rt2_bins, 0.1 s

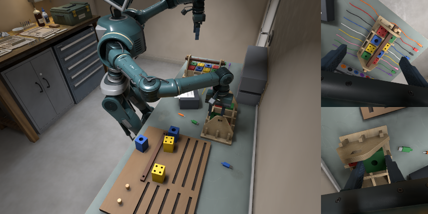R 530 -410 967, 0 0 -100, -94 34 0, 43. L 468 110 1163, 0 0 -100, 0 100 0, 110. Base. Camera 322 -1100 1599, -6 76 -65, 100 5 -3

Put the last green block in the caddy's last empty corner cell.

0 128 128 125 128 128 128 178 128 128 128 128 128 128 0 128 128 128
